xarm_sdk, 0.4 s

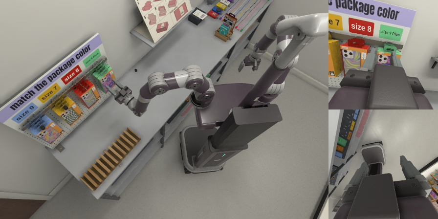R 346 -230 214, 0 0 -100, 0 -100 0, 94. L 189 693 398, 70 69 20, 70 -71 0, 44. Base. Camera -469 473 1435, 41 -6 -91, -10 -99 2
right.set_servo_cartesian([346.4, -229.7, 214.1, -179.9, 0.2, 0.0])
right.set_gripper_position(850)
left.set_servo_cartesian([188.5, 692.8, 398.1, -0.7, -78.2, -134.7])
left.set_gripper_position(401)
base.move(0.0, 0.0, 0.0)

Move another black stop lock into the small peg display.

right.set_servo_cartesian([345.4, -229.1, 214.7, -180.0, 0.2, 0.0])
left.set_servo_cartesian([187.1, 693.4, 397.8, 0.2, -78.1, -135.6])
base.move(32.5, -34.6, -0.1)
